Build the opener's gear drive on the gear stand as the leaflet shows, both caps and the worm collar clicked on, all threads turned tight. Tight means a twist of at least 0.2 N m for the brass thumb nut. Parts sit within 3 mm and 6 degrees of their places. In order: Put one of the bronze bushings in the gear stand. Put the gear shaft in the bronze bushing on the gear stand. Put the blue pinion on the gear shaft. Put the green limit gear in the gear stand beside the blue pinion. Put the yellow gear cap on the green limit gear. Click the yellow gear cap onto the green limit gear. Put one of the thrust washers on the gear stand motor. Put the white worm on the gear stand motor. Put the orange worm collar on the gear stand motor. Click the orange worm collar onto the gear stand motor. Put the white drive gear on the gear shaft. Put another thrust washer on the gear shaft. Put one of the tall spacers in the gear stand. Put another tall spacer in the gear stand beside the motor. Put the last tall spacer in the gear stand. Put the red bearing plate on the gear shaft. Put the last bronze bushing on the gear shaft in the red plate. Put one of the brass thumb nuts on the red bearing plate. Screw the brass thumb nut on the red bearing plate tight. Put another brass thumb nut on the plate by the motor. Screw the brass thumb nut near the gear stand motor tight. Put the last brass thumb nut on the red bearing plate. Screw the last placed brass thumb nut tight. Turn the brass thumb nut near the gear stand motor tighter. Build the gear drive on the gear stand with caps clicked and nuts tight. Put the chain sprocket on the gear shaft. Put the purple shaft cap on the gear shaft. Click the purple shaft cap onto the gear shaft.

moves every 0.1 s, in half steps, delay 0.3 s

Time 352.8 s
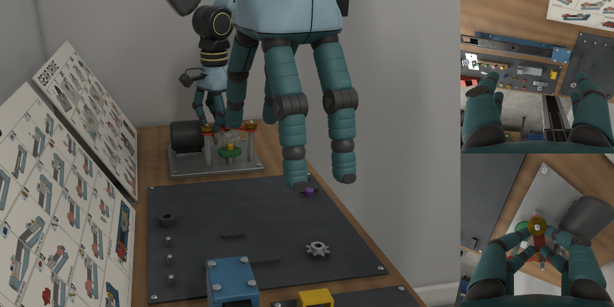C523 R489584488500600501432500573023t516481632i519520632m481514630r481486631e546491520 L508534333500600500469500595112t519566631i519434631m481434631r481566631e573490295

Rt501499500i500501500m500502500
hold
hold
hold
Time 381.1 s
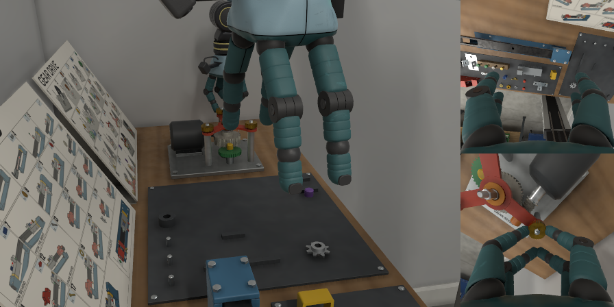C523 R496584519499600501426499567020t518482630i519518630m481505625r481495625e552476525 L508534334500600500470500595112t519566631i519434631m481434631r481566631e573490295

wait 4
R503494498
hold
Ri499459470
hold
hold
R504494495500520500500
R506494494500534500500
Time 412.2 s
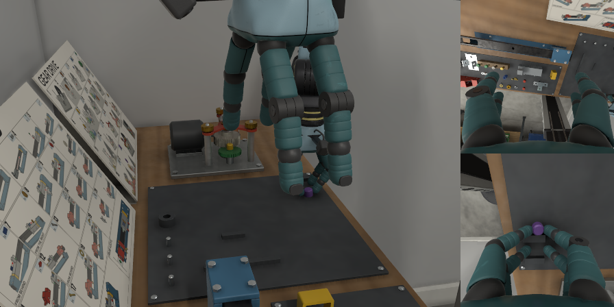C523 R536605452499600500401499483014t519486629i519517633m481518631r481482631e552509515 L508534334500600500470500595112t519566631i519434631m481434631r481566631e573490295

R476442528
R459432547
R446426563
R438422573
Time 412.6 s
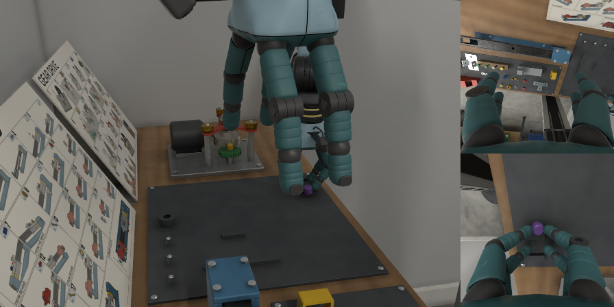C523 R535601453499600500401499483014t519487629i519517633m481518631r481482631e551505517 L508534334500600500470500595112t519566631i519434631m481434631r481566631e573490295

R434420581
R429422584
R427426585
R424430588
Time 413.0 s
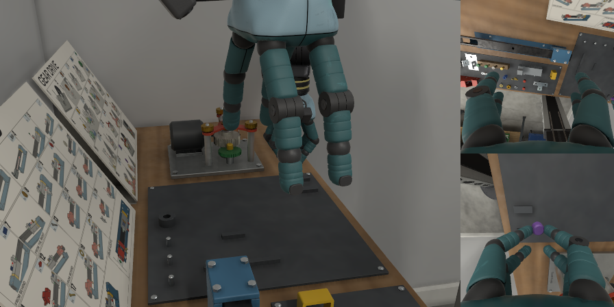C523 R526589464499600500401499483014t519487629i519517633m481518631r481482631e551488523 L508534334500600500470500595112t519566631i519434631m481434631r481566631e573490295

R423438593
R420444593500500500500
R421454594
R422464591
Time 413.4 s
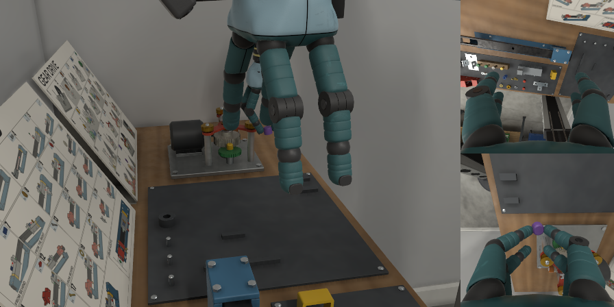C523 R514577479499600500401499483014t519487629i519517633m481518631r481482631e553473525 L508534334500600500470500595112t519566631i519434631m481434631r481566631e573490295

R434482581
R446500566
R468516541
R485526520
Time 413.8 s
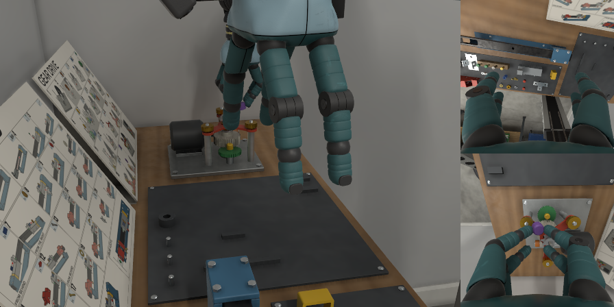C523 R500570495500600500401500483014t519487629i519517633m481518631r481482631e554469525 L508534334500600500470500595112t519566631i519434631m481434631r481566631e573490295

R497520507
hold
R503502498
hold
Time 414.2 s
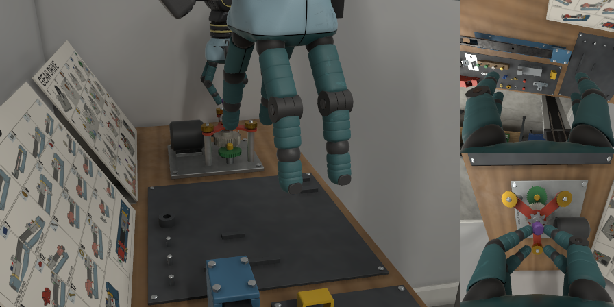C523 R494573502500600499401500483014t519487629i519517633m481518631r481482631e552473525 L508534334500600500470500595112t519566631i519434631m481434631r481566631e573490295

hold
hold
hold
hold
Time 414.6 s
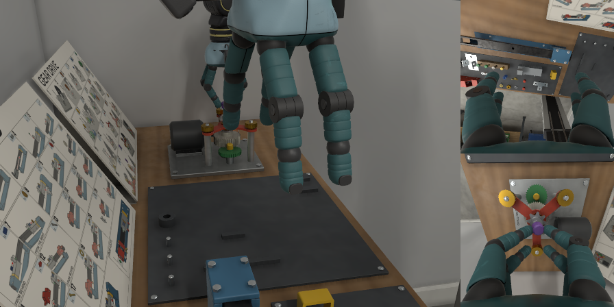C523 R494574502500600500401500483014t519487629i519517633m481518631r481482631e552473525 L508534334500600500470500595112t519566631i519434631m481434631r481566631e573490295

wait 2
R506506498
R507514500
R507520500
R504520499
R503514498
hold
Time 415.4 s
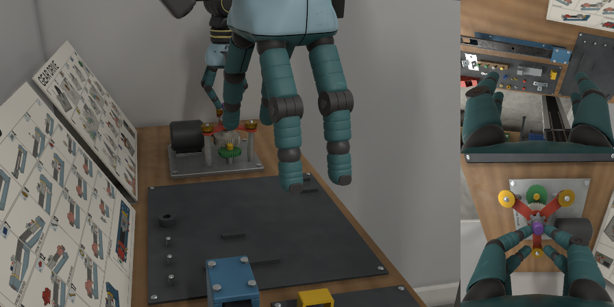C523 R495576502500600500401500483014t519487629i519517633m481518631r481482631e552474525 L508534334500600500470500595112t519566631i519434631m481434631r481566631e573490295

hold
hold
Rt500498501i500496499
Rt500499501i500499500
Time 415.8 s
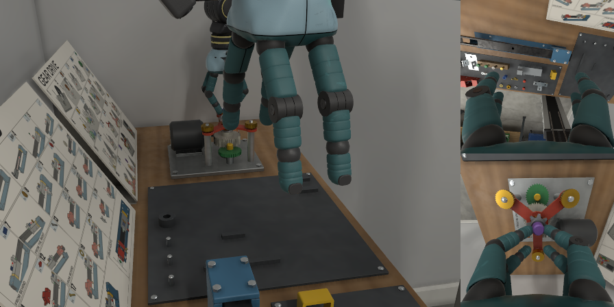C523 R495577502500600500401500483014t519487629i519517633m481518631r481482631e552476525 L508534334500600500470500595112t519566631i519434631m481434631r481566631e573490295

Rt500499500i500501500m500501500r500499500
Rt500499499i500504500m500503500r500497500
Rm500502500r500499500
Rm500501500
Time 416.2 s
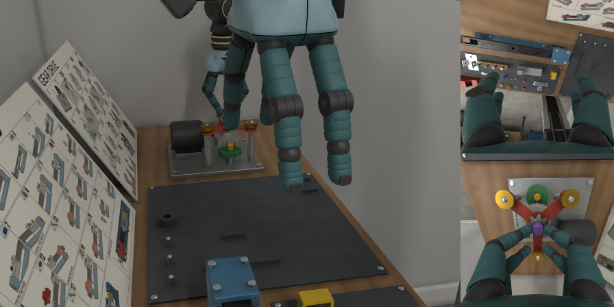C523 R495577502500600500401500483016t519485630i519517633m481518631r481482631e552476525 L508534334500600500470500595112t519566631i519434631m481434631r481566631e573490295

Rt500499500i500505499
Rt500498501i500502499
Rt500497501r500499500
Rt500497501i500499499
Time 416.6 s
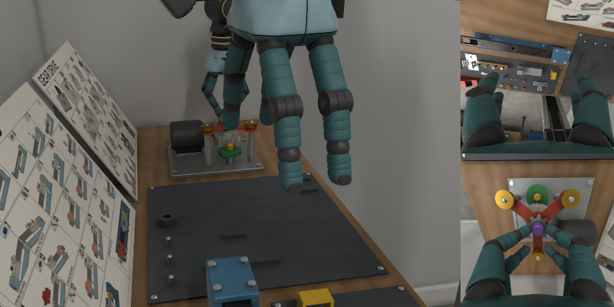C523 R495578502500600500401500483020t519484629i519520633m481520631r481480631e552476525 L508534334500600500470500595112t519566631i519434631m481434631r481566631e573490295

Ri500498499
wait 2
R502488499
R502478499
R502474499
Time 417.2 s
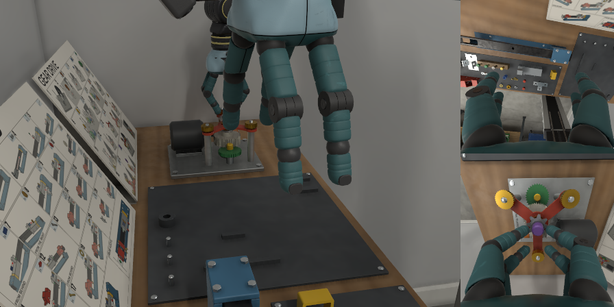C523 R495578502500600500401500483024t519481630i519521631m481520631r481480631e552476525 L508534334500600500470500595112t519566631i519434631m481434631r481566631e573490295

R502476499
hold
hold
hold
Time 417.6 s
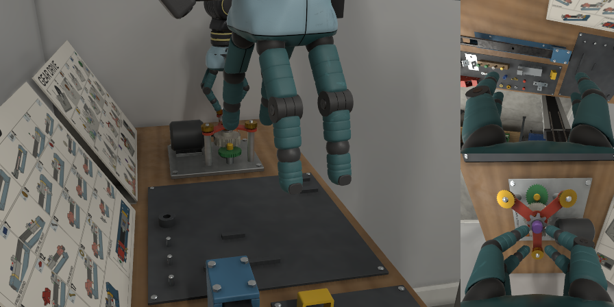C523 R495575502500600500401500483024t519481630i519520631m481520631r481480631e552473525 L508534334500600500470500595112t519566631i519434631m481434631r481566631e573490295

hold
Rt499503501i500495500m500495500r500504500
hold
Rt500504500i500495500r500504500
Rt500505500i500495500m500495500r500504500
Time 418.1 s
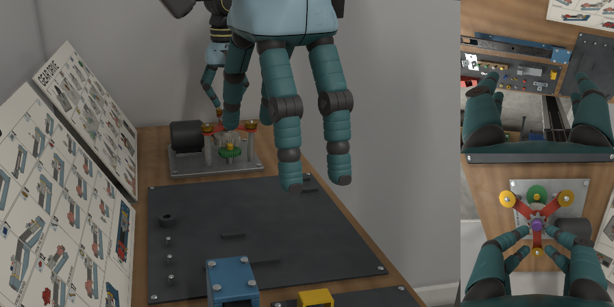C523 R495573502500600500401500483024t519481630i519520631m481520631r481480631e552473525 L508534334500600500470500595112t519566631i519434631m481434631r481566631e573490295

Rt500505500i500495500m500495500r500504500
Rt500505500i500495500m500495500r500504500
Rt500505500i500495500m500495500r500504500
Rt500505500i500495500m500495500r500504500
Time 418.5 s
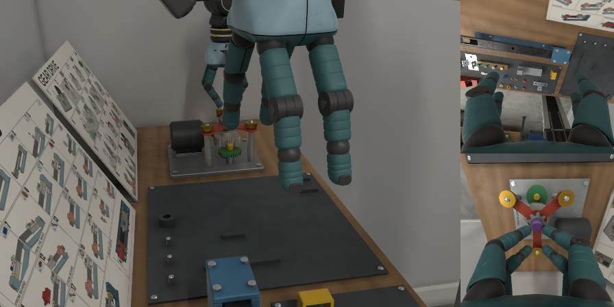C523 R495573502500600500401500483013t519486631i519514631m481514631r481484631e552473525 L508534334500600500470500595112t519566631i519434631m481434631r481566631e573490295

Rt500505500i500495500m500495500r500504500
Rt500505500i500495500m500495500r500504500
R503502498i500496500r500504500
R503510498r500504500
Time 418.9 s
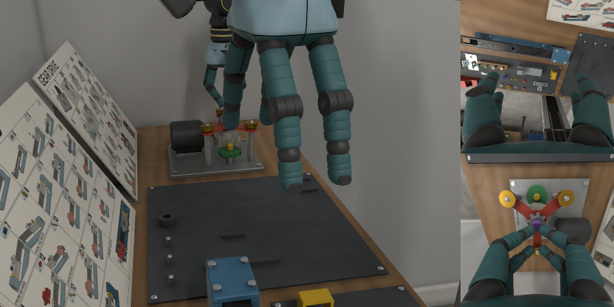C523 R495573502500600500401500483001t519492631i519509631m481509631r481489631e552473525 L508534334500600500470500595112t519566631i519434631m481434631r481566631e573490295

R503516498r500502500
R503520501t500505498i500493497m500494498r500505498
R503522501t500507497i500489495m500490496r500508496
R502522499
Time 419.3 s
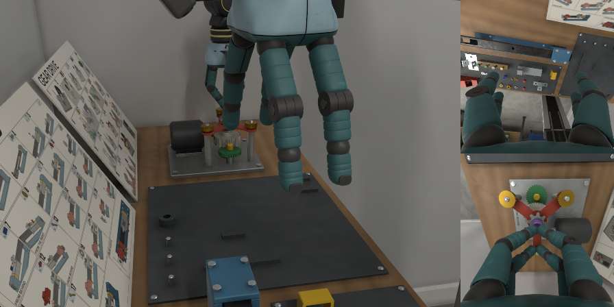C523 R495574501500600500401500483000t518494632i519507632m481506632r481492631e552474525 L508534334500600500470500595112t519566631i519434631m481434631r481566631e573490295

R500516500
R500508500m500492496
R501500502
R503494501
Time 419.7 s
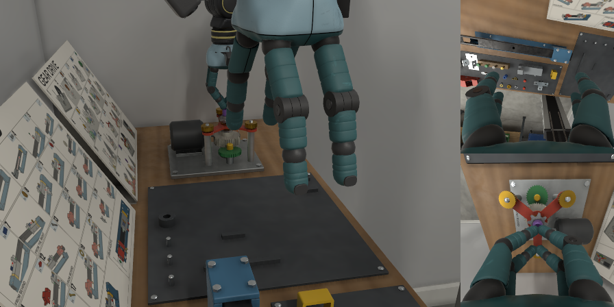C523 R495575501499600499401499483000t518496630i519508632m481504631r481492631e552475525 L509534333500600500470500595112t519566631i519434631m481434631r481566631e573490295

R503492501
R504492499i500489495m500492496
Rt500507497i500487494m500490495r500510496
Rt500508496i500486493m500489494r500511495
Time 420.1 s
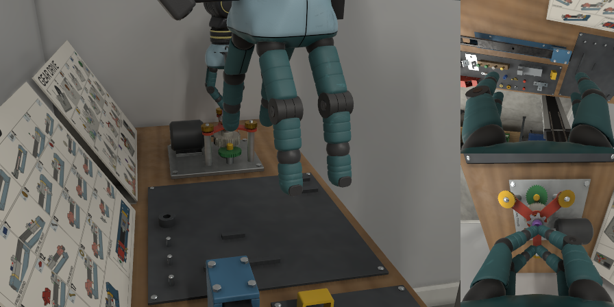C523 R494574502500600500401500483000t518495631i519507632m481504631r481492631e552474525 L508534334500600500470500595112t519566631i519434631m481434631r481566631e573490295

Rt500509496i500485493m500488494r500512494
Ri500484492m500487493r500513494
Rt500510496r500514494
Rt500504498i500490495m500493496r500508496
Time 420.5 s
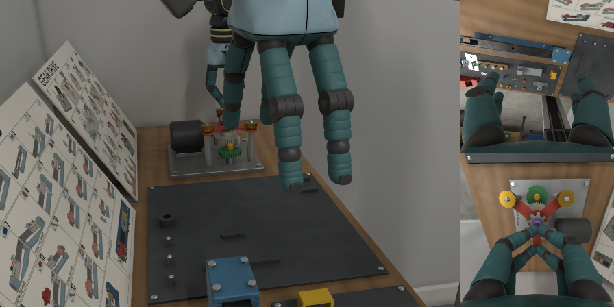C523 R495574502500600500401500483000t518495631i519507632m481504631r481492631e552473525 L508534334500600500470500595112t519566631i519434631m481434631r481566631e573490295

Rt500491499i500505498m500507499r500495499
Rt500483500i500514499m500517500r500487500
Ri500515500m500517501r500486501
Rm500513501r500489501
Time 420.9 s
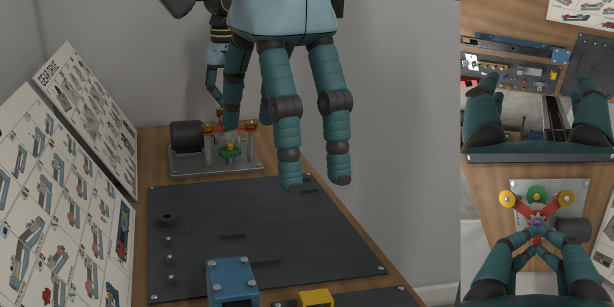C523 R495574502500600500401500483000t518495631i519507632m481504631r481493631e552473525 L508534334500600500470500595112t519566631i519434631m481434631r481566631e573490295

hold
Ri500502500m500502500r500498500
R502500499
R503508498t500501500i500499500m500499500r500501500
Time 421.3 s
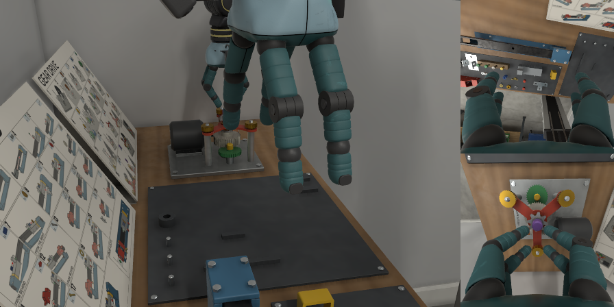C523 R495574502500600500401500483025t518479631i519520631m481520631r481480631e552473525 L508534334500600500470500595112t519566631i519434631m481434631r481566631e573490295

R503518498
R503522498
R503520498
R503512501
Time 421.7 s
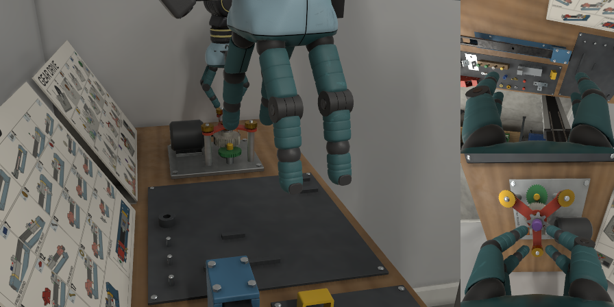C523 R495574502500600500401500483026t518479631i519521631m481521631r481479631e552474525 L508534334500600500470500595112t519566631i519434631m481434631r481566631e573490295

hold
hold
hold
Rt500505500i500497501m500498500r500502500
